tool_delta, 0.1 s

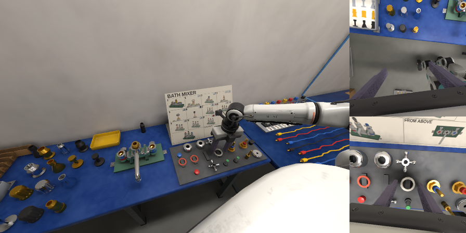R 237 539 361, 0 100 0, 98 0 18, 62. L -436 265 -48, 0 100 0, 87 0 50, 128. Base. Head -30 40. Camera 577, 0 64 77, 100 0 0

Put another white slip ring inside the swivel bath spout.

R499500508500500500500 L500500500 E501500
